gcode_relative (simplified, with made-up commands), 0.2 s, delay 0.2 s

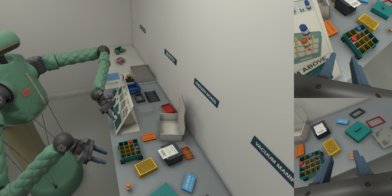R 808 -464 286, 78 11 -61, 15 -99 1, 46. L 764 -51 181, 66 -33 -68, -44 -90 1, 33. Base. Camera 1062 -986 1042, -6 81 -59, 100 8 0

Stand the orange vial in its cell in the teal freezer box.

T1 G91 G1 X19.7 Y-3.6 Z-40.0
T2 G91 G1 X-10.4 Y35.3 Z26.6 A-0.2 B-0.4 C-1.6 S33.2
